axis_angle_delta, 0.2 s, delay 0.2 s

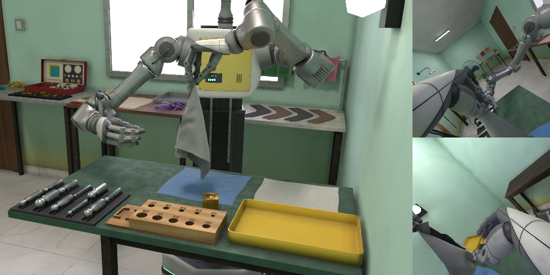R 612 -291 977, 12 99 -11, 99 -12 0, 33, tips 15 26 134, 25 75 135, 7 76 135, -11 74 131. L 625 -122 1147, -16 -39 -91, 36 83 -42, 0, tips 17 -41 135, 25 -50 134, 7 -53 137, -11 -52 132. Base. Camera 1780 -116 1303, -96 3 -28, 2 100 2

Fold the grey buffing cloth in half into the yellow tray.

right position: 2.0 4.2 3.3; rotation: 0.21 -0.04 0.98 7.6; gripper: 3.2; thumb: 0.0 0.1 0.1; index: 0.1 0.0 0.0; middle: 0.0 -0.1 0.0; ring: 0.0 0.0 0.0
left position: 0.0 0.0 0.0; thumb: 0.2 -1.5 -0.5; index: -0.1 0.5 -0.2; middle: -0.1 0.6 -0.3
base: 0.0 0.0 0.0
